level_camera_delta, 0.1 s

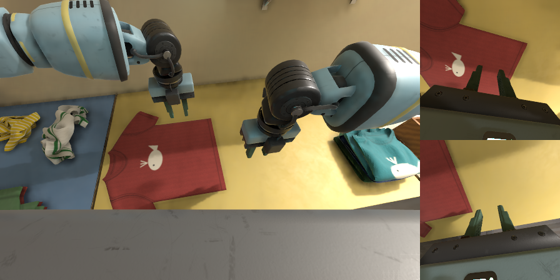R 129 381 201, 0 100 0, 99 0 17, 35. L -100 380 341, 1 100 0, 98 -1 18, 35. Base. Head 0 58. Camera 517, 0 85 53, 100 0 0

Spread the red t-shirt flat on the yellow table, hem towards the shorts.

R500500500 L500500500 B502513496
